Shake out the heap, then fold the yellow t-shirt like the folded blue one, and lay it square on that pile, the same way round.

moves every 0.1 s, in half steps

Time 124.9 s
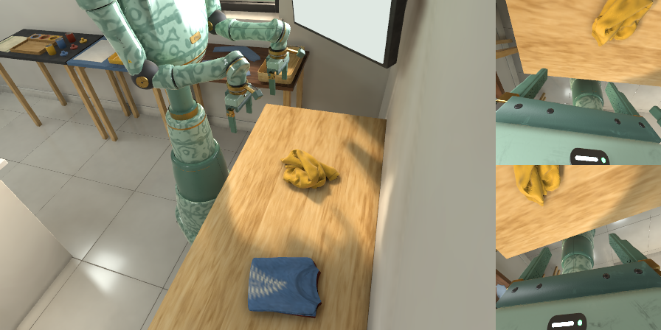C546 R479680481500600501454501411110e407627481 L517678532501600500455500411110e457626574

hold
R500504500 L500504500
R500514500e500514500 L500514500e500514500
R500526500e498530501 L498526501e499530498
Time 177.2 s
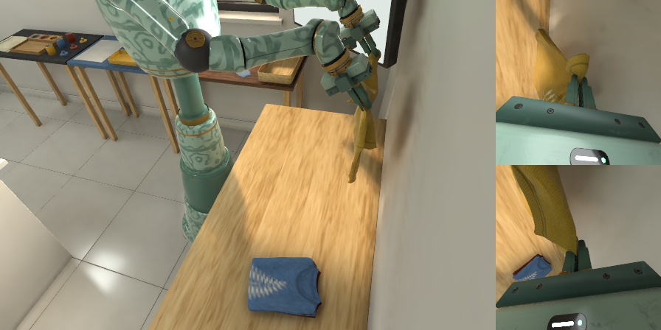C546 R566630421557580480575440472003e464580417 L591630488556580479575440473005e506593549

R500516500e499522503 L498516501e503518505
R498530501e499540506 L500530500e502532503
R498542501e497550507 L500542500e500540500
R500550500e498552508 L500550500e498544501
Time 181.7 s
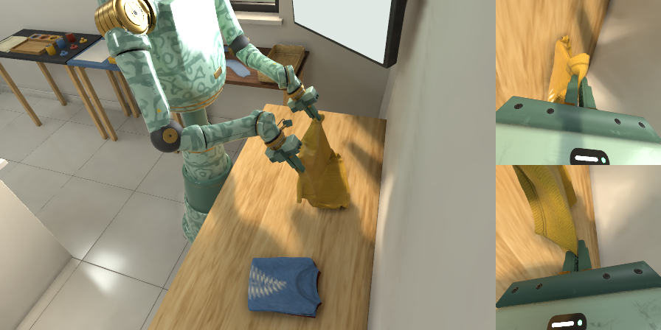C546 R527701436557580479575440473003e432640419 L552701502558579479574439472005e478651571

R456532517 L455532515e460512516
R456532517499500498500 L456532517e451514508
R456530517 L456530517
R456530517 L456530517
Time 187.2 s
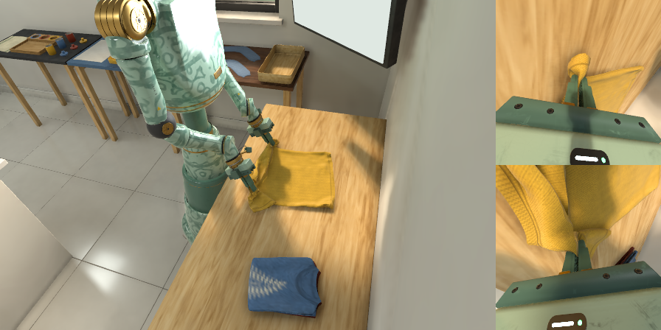C546 R484751459544582463579445472003e418654451 L508751526547587483581450470005e446654575

hold
L498502501
hold
hold
R500500500498500501511 L500500500500500500510
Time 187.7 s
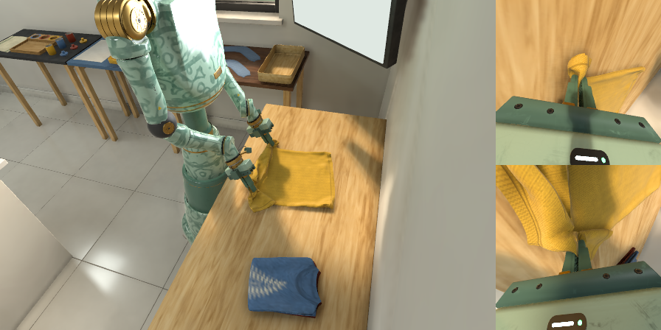C546 R484751459544582463579445472003e418654452 L508752526547587483581450470005e447654575

hold
hold
L500498500
hold
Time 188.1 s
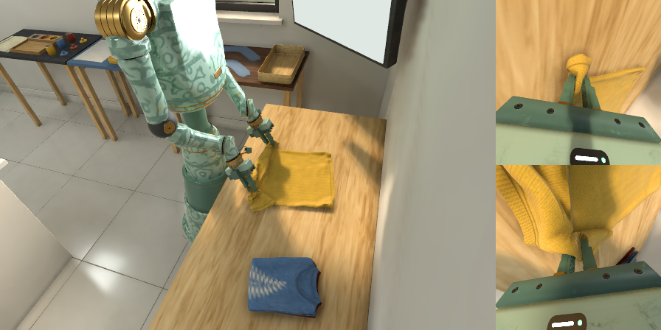C546 R484751459543582462579445472014e418654452 L508751526547587483581450470015e447654575

hold
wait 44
R500498500500500500514 L500500500500500500516
L500498500
R498496501503500501515 L500496500500500500503
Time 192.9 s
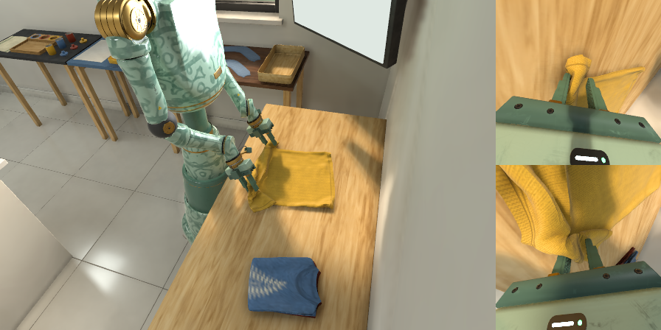C546 R484751459543582462579445472028e418654452 L508751526547587483581450470031e447654575

R495492503507498503500 L498490504501498502500
R492486505511496502500 L494484506502498506500
R487476506514494503500 L493476507502500506500
R484468508514492503500 L492468510502500506504
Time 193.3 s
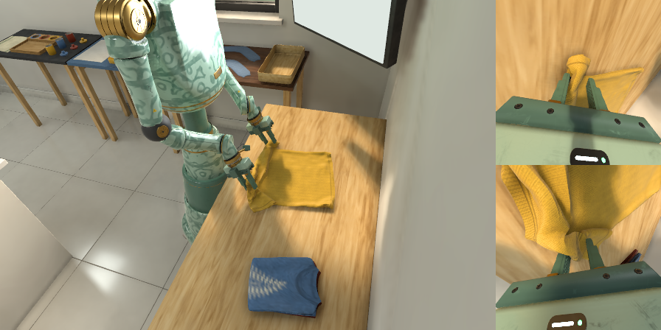C546 R482748460542585470581449470029e413653446 L507748527544588484583453470033e445654578

R479464509514492503500 L490462514503500508500
R481460508514494503504e471486452 L491460515503502508500
R483462506515494505500e476486451 L494462516502500506500
R488464503515494505503e480486458 L499464513503500505504e494496523
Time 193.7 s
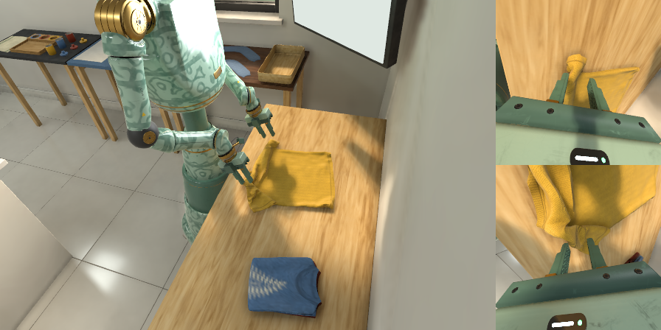C546 R478739462542589481584454469033e406651436 L505739530540591485585458469037e440653584

R494468494512504504500 L503470512506510506500
R497472488510516505500 L509472513508518505500
R499474484510520505500 L515474516509520503500
R502474477510522505505 L519474519509522503504
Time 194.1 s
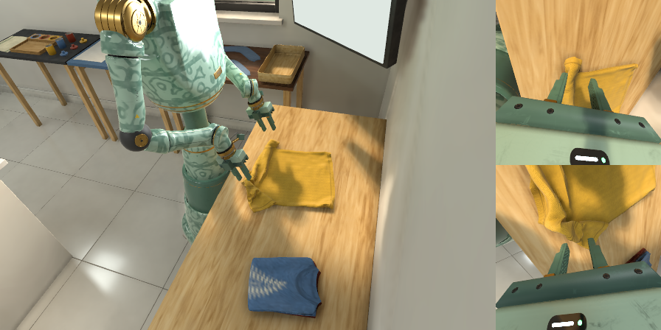C546 R477733460537592486582460459036e403649432 L506733533535593487583463458041e443652590

R505474468510522505500 L522474519509522503500
R508476464510522505503 L526476521509522503500
R510476460509522503500 L530476524509522503500
R512476456509522503503 L535476528509520503503
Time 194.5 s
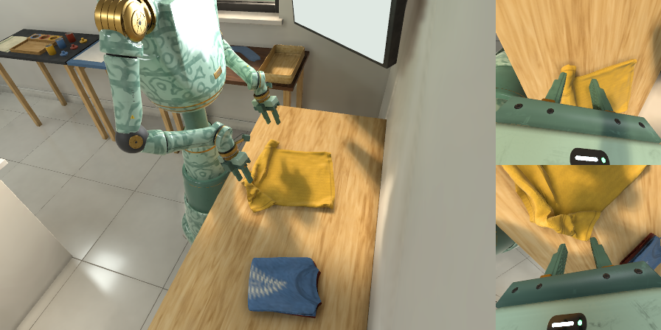C546 R479727452532594488575467442044e402647428 L512727538531594488575468442045e449651596

R515476450509520506500 L537478528510520505500
R517478446509520506500 L542480528510522505500e551492524
R521478444510522505500 L547480529509522503500
R520482446510520505500 L546482530508520505500
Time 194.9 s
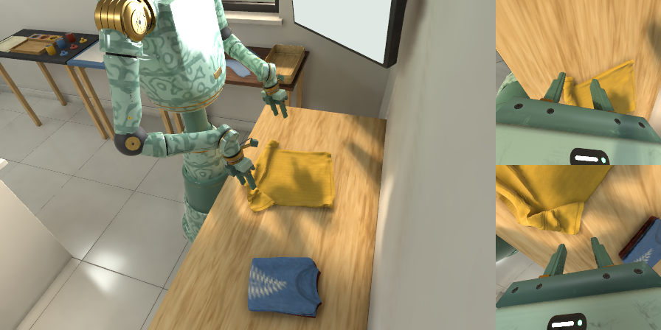C546 R482723440526596490565475429047e403645423 L521723544526596490565475428048e459649601

R513488465507512503500 L528488520505512504500
R504496488501504502503 L509496506501504502503
L500498500500500500500
hold
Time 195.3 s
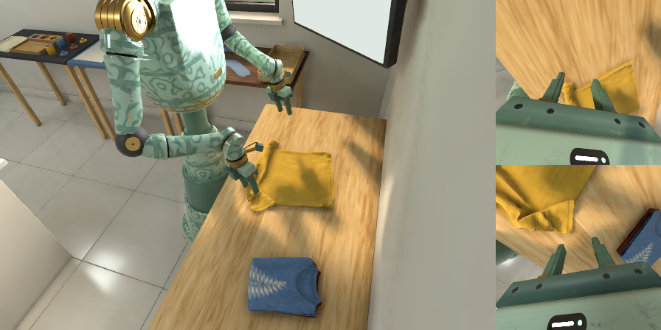C546 R484721436524597491562478424050e405644421 L525721547524597491561478424051e463648602

hold
hold
R525482502499492498500 L516484485497492499500
R553466504499486498497 L531466470496484501496
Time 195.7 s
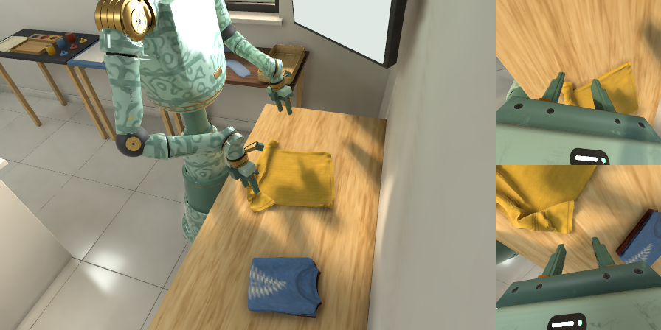C546 R486720436525597491563477426050e406644421 L526720545525596491563477426051e463649601

R565460505499484498500 L536460464495482503500
R565460505499482498500 L538460463494484502500
R564460506499482498500 L536462464494484502500
R562460507499482498497 L535460465494482502500e525504462
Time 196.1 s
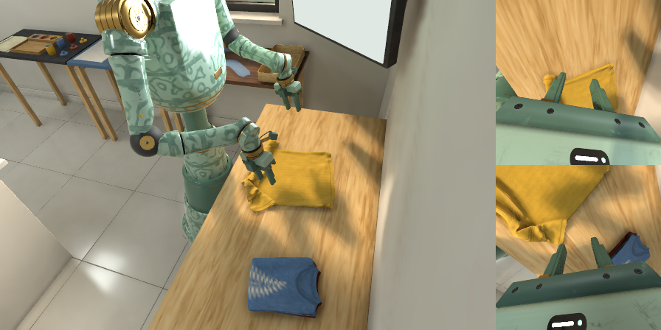C546 R500711437527596494572476435047e417644420 L534711538524596490572475436047e467651592

R561460506499482498500 L535460465494482502500
R564460503499484498500 L536460464494482502496
R564460503497484499500 L536462464494482502500
R563460505496482498500 L536462464494484502500
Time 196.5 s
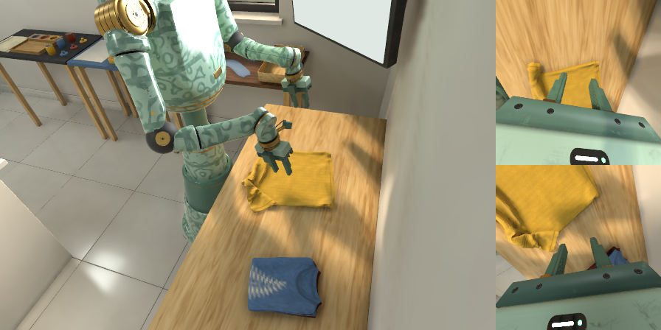C546 R514702438528596496580474446044e429642421 L542703530524596488581473448043e473651583

R562460507498482497500 L538460466494484502500
R561460506499484498496 L535458465494482502500
R563460505499484498500 L535460465496482501500
R563460505499484498500 L536460464496484501497e532488458
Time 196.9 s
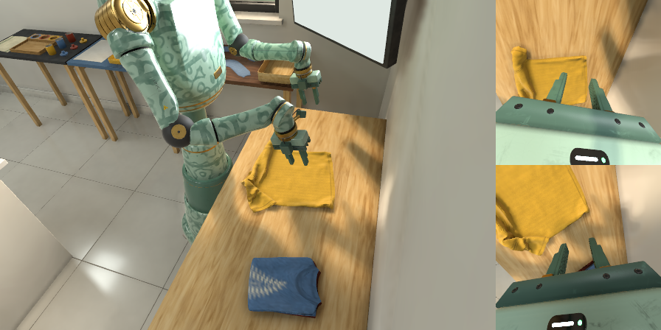C546 R528694439530595499586472457040e441638422 L550694522525596487587472460043e478650572

R564460506499482498500 L538460466494482502500e535486458
R561460506499482498500 L536460467494482502500e532484458
R561460506498484497500 L535460465494482502500
R563460505498484497496 L535460465494484502497
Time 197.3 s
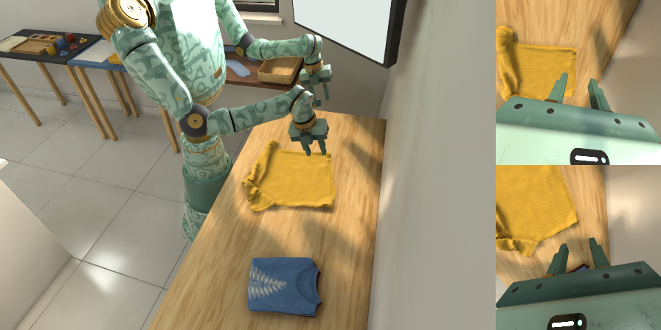C546 R542685440531595502591471469040e454632424 L558685514525596486592472474040e486647563

R563460505499484498500 L536460464494484502500
R558460505499484498500 L533462467496484501500
R535474503499490498500 L520476480497490499500
hold
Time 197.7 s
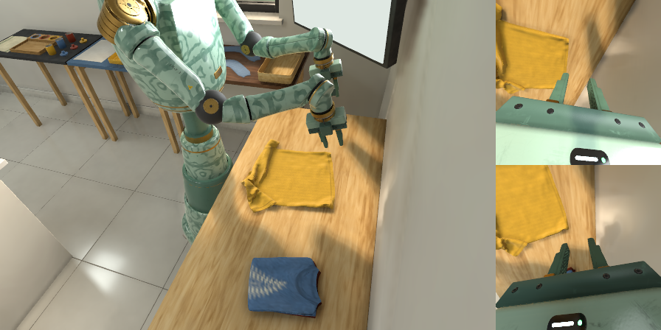C546 R554678441531595504593470479036e464625428 L565678508525596485595473484037e491642555

hold
hold
hold
hold
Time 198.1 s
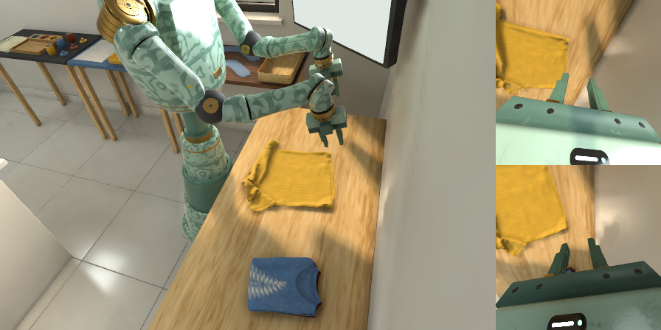C546 R553678441532595504593470479036e464625428 L565678508526596485595472484037e491642555

hold
R498504501 L498504501
R498512501e500514500 L498512501e504514502
R498522501e501526497 L500522500e503526501
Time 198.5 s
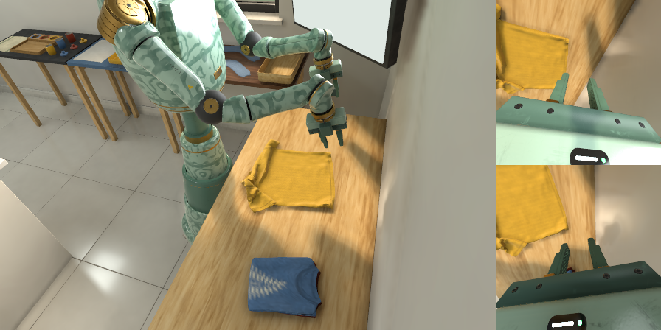C546 R554679441532595504593470479036e464626428 L565679508526596485595472484037e491643555

R500530500e501534497 L500530500e502534499
R502536499e500538500 L500536500e502538499
R500546500e501544502 L500544500e501542502
R498552501e499546503 L500552500e501544502
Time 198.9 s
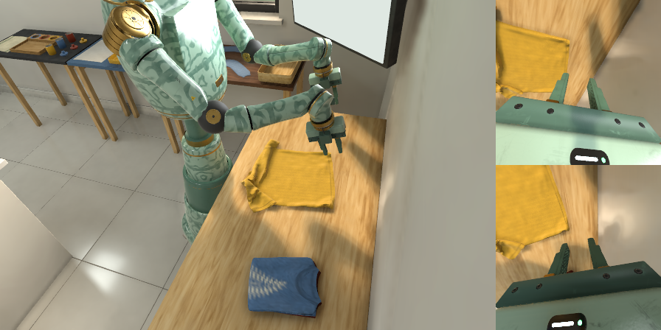C546 R554686441532595504593470479036e464635428 L565687508525596485595472484037e492652555

R498550501e500546500 L498550501e500544500
R500542500e501544497 L498542501e500544500
R500538500e501544497 L500538500e502542499
R498540501e501544497 L500540500e502542499
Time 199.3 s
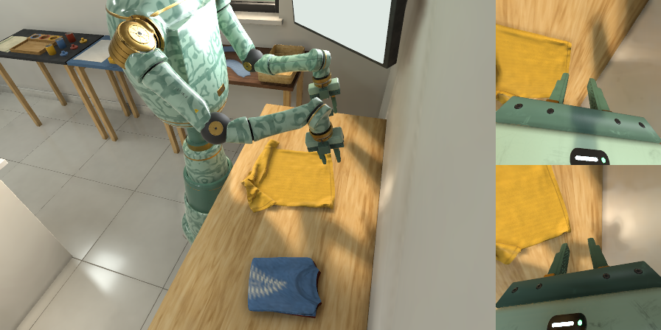C546 R554698441532595504593470479036e464645428 L565698508526596485595472484037e491661555

R498542501e501544497 L500542500e502542499
R500538500e501542497 L498540501e502542499
R500540500e501544497 L498540501e500542500
R500540500e501544497 L498538501e502542499
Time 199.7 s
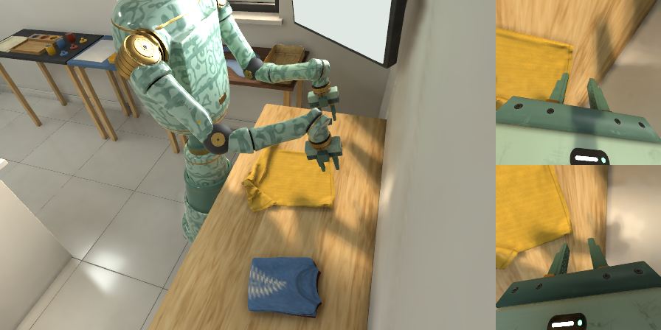C546 R554707441532595504593470479036e464654427 L565707508525596485595472484037e491671555

R500538500e501544497 L500536500e501542497
R500540500e499544496 L500540500e501542497
R498540501e501544494 L500540500e502542499
R498540501e501544494 L498542501e502544499
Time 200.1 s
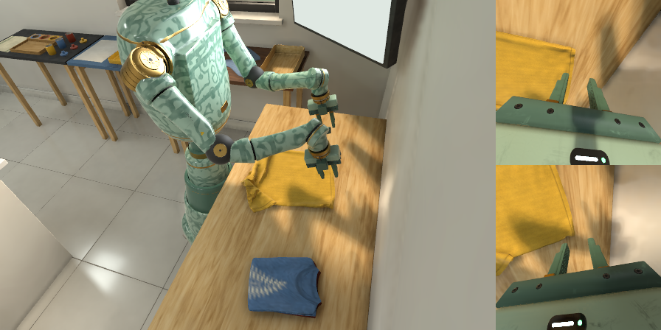C546 R554716441532595504593470479036e465664426 L565716508526596485595472484037e492680555

R500538500e501544494 L498538501e502544499
R499540498e502544496 L499538498e502544499
R499540498e502544496 L499540498e503542498
R498540501e501544494 L500540500e501542497
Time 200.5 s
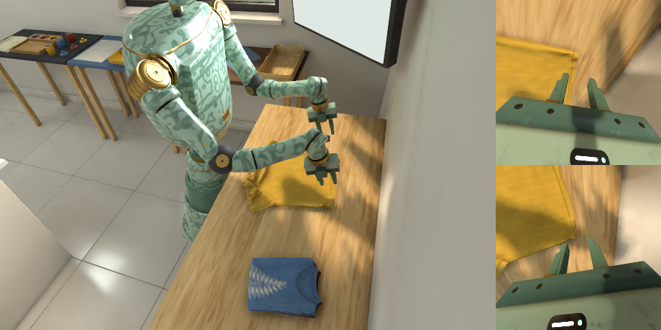C546 R554725441532595504593470479036e465674425 L565725508526596485595472484037e492690555

R498538501e501544494 L498540501e501544497
R500536500e501544494 L498536501e501544497
R501536502e503544493 L500536500e503544498
R498542501e503546493 L500542500e503546498
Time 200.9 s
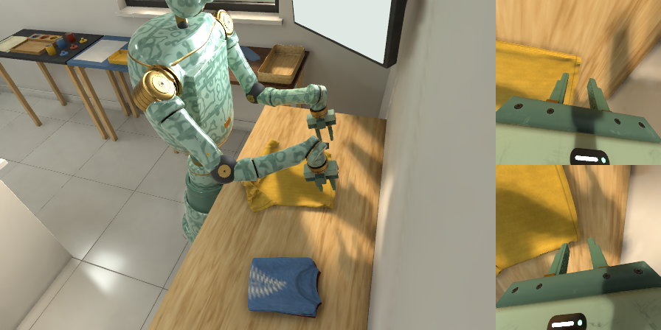C546 R554734441532595504593470479036e465683424 L565734508526596485595472484037e492700555

R498544501e501546494 L500542500e502546499
R500540500e503544493 L498538501e501544497
R500530500e503542491 L498532501e501542494
R498524501e502542489 L500526500e503544493
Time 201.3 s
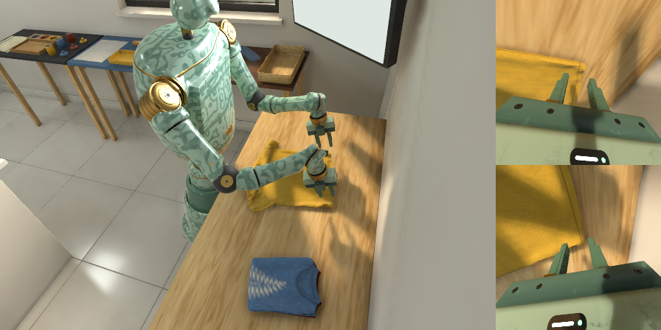C546 R554742441532595504593470479036e465693422 L565742508525596485595472484037e492710554

R500514500e503528491 L500514500e504530495
hold
hold
hold
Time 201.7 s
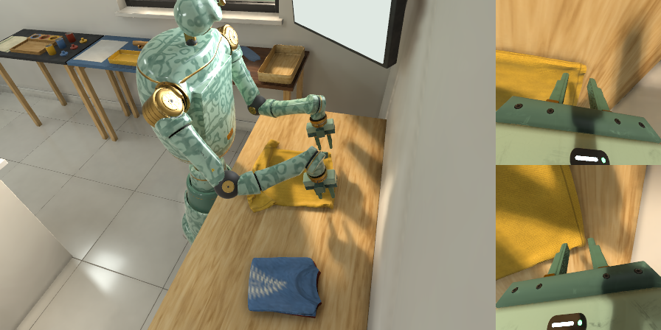C546 R554744441532595504593470479036e466696421 L565744508526596485595472484037e492713553

hold
hold
R506510498502498506500 L505510497500500507500
R511520495502498513500 L513520494500500512500
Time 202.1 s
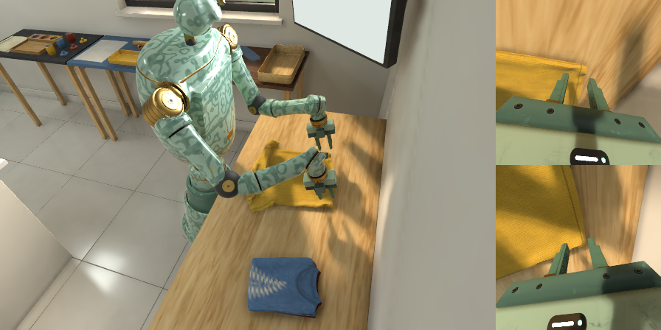C546 R554745441530595505594472480036e467696422 L565745508524596485595474484037e493713553

R516522495503500515500 L514524493502500513500
R514520493503500515500 L513522494503502512500
R511518495503498515500 L508518495502502513500
R508516497502498513503 L506516494502500513503
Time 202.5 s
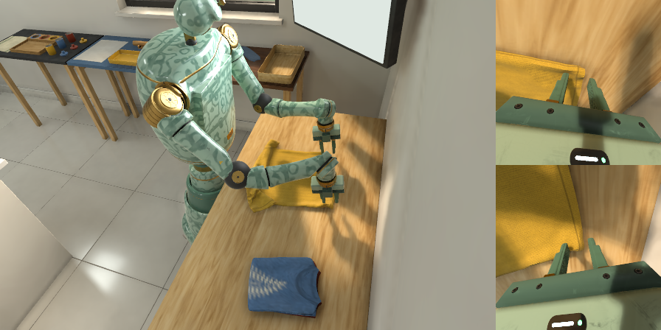C546 R557750440518598507597483480036e475691427 L568750506514598487597484483037e499709550

R504514499502498513500 L502516496502500513500
R500514500502500513500 L502514499503502512500
R497512499501500509500 L500510500503502508500
R499510498 L498510501499500503500
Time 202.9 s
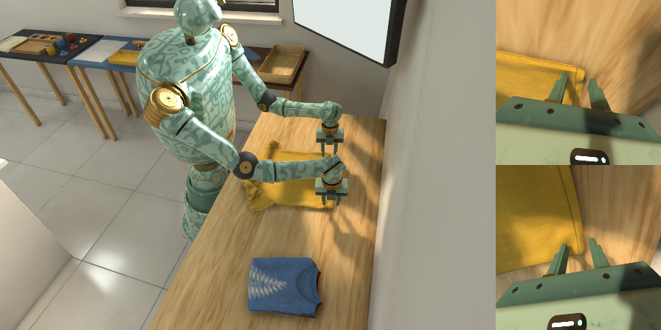C546 R558753440509599509598493481039e481687432 L569753505505599489598493482040e503706548

R500508500 L498510501
R498508501 L498508501
R500508500 L498508501
R500506500 L497510499
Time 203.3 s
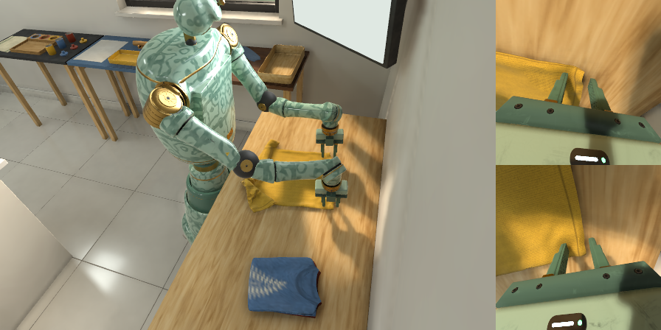C546 R558755440509599509598493481039e482686433 L569754506505599488598493483039e503706548

hold
hold
R502504499500500500493 L500510500500500500493
R503504498500500500487 L502508499500500500486
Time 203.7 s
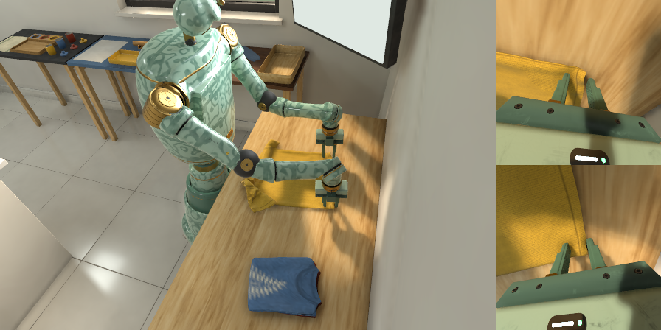C546 R558755440509599509598493481026e482686434 L569755505504599488598494482025e504706548

R503502498
R503502498500500500493 L503506498499500498493
hold
R503502501 L503506501
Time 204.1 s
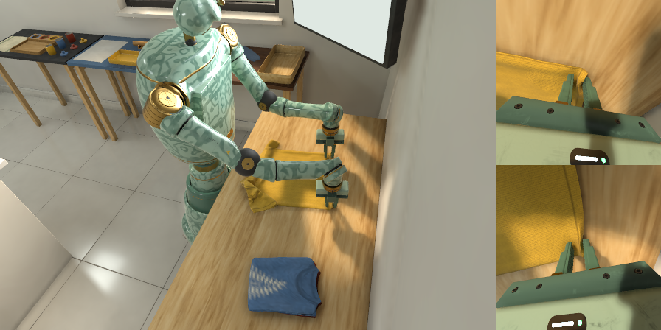C546 R558756439509599509598493481019e483685434 L569755505504599488598494482019e504705548

R503502501
R502502499500500500493 L503504501499500498494
R502502499
hold
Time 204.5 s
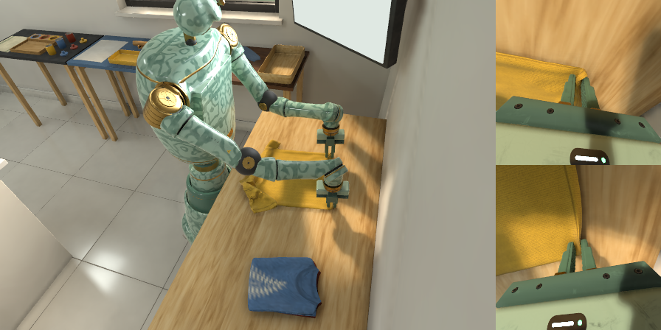C546 R559756439509599509598493481012e483685434 L570755505504599488598493482013e504705548

hold
R500502500500500500496 L500504500502500499495
hold
R502500499
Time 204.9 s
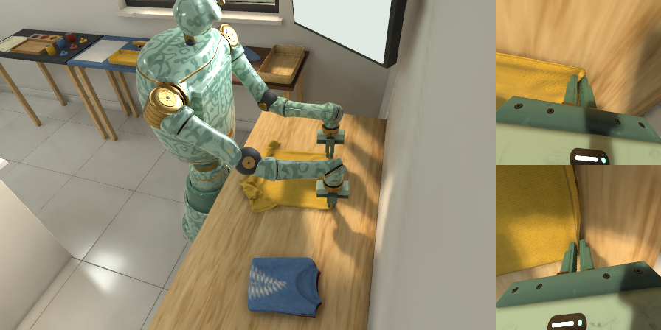C546 R559756439509599509598493481007e483685435 L570755505505599488598493482007e504705548

R502500499500500500495 L500504500500500500495
hold
hold
R500502500
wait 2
R500490500 L500492500
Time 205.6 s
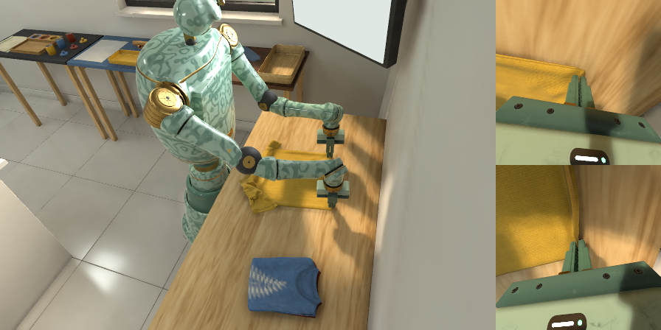C546 R559756439509599509598493481004e484684435 L570755505505599488598493482003e504705548

R498478501 L498482501
R496470501 L497474502
R492470503 L494472502
R492472503500500500500 L494472502
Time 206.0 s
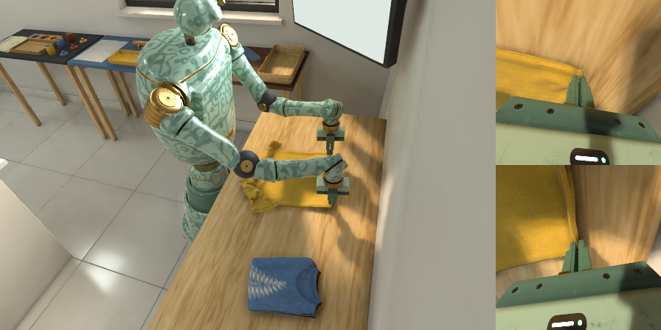C546 R558750439509599509598493481004e481686432 L569750505505599488598493482003e503705546

R492472503 L494474502e496502498
R491472501499502496500 L496474501499500496500e494506502
R489472502497504492500 L494474502499502491500e486508504
R487472502496504491500 L491472501498504489500
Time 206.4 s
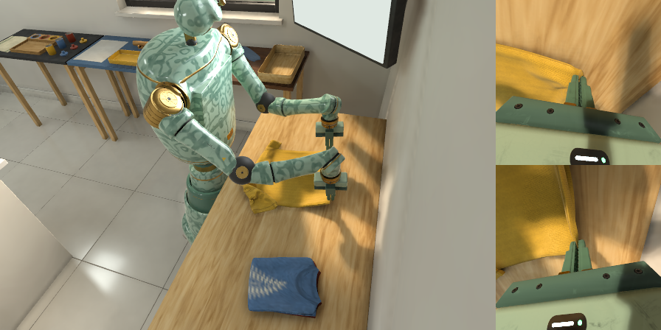C546 R556744440512599507597489479004e477689427 L568744506508599488598490482003e501707546

R487472502496504491500 L489472502498504489500
R482476502496506491500 L489474502498502489500
R481474503496506491500 L489474502500502488500
R476472504495504489500 L487472502500504488500
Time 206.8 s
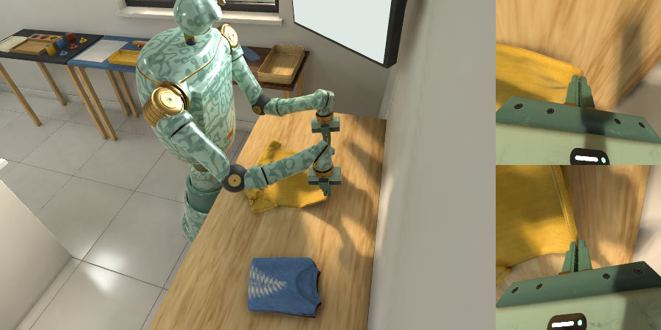C546 R553738440520598503595481476004e471692423 L566738506516598486596481480003e497709547

R476472504496504491500 L484472501498504489500
R473472503496506491500 L481472500498504489500
R470474505496506491500 L479474501501504490500
R467474505496504491500 L477474501501502490500
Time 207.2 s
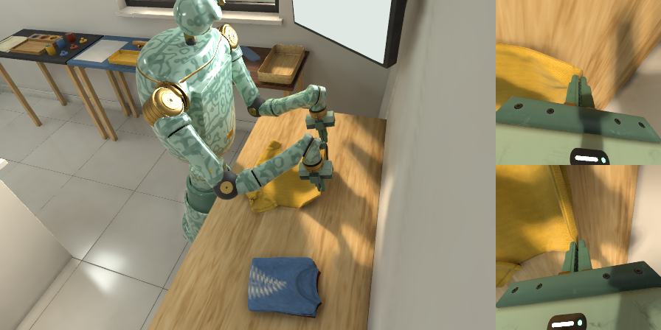C546 R547732441528596499592473473004e465695418 L562732506524596485594473477003e492711547

R464474504496504491500 L477472501498502489500
R463472505496504491500 L477472501498504489500e478512507
R461472506496506491500 L474472500498504489500
R457474504496506491500 L472472501498504489500
